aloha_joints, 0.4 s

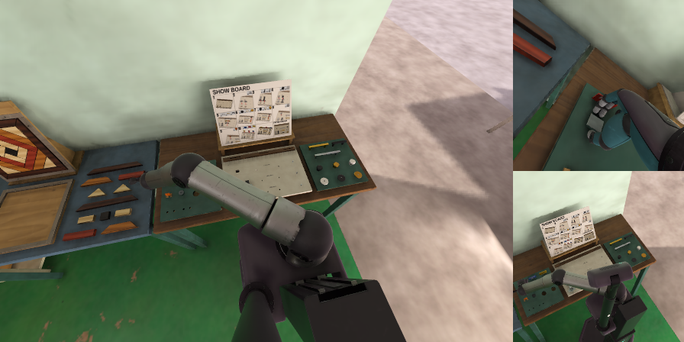R joints -51 85 10 46 116 -44 -79, 531 511 894, 0 0 -100, 100 -8 0, 35, tips 15 22 125, 24 72 126, 6 72 125, -10 40 66, -21 39 59. Torso joints 884. Base. Head -12 60. Camera 8 144 1752, 49 -10 -87, -20 -98 0
[-0.885, 1.486, 0.171, 0.802, 2.022, -0.769, -1.383, 0.36, 0.015, 0.022, 0.125, 0.024, 0.072, 0.126, 0.006, 0.072, 0.125, -0.010, 0.040, 0.066, -0.021, 0.039, 0.059, 0.884, 0.000, 0.000, 0.000, -0.201, 1.049]

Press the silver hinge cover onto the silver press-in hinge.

[-0.886, 1.488, 0.168, 0.805, 2.018, -0.768, -1.375, 0.37, 0.015, 0.022, 0.125, 0.024, 0.072, 0.126, 0.007, 0.073, 0.125, -0.010, 0.040, 0.065, -0.022, 0.040, 0.058, 0.884, 0.000, 0.000, 0.000, -0.201, 1.049]
